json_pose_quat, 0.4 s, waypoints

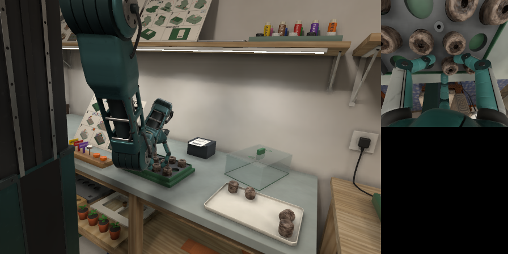R 75 414 51, 8 -10 -99, 64 -76 13, 44, tips 0 -30 152, 26 15 153, -27 15 152. Base. Camera 289 -395 421, -9 97 -24, 99 12 7
{"arm": {"position": [0.075, 0.414, 0.051], "rotation": [0.060, 0.937, 0.342, 0.021], "gripper": 0.044, "thumb": [0.000, -0.030, 0.152], "index": [0.026, 0.015, 0.153], "middle": [-0.027, 0.015, 0.152]}, "base": [0.000, 0.000, 0.000]}

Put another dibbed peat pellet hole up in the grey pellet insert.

{"arm": {"position": [0.125, 0.405, 0.093], "rotation": [0.078, 0.950, 0.294, 0.067], "gripper": 0.050, "thumb": [0.000, -0.033, 0.152], "index": [0.028, 0.016, 0.153], "middle": [-0.029, 0.016, 0.152]}}
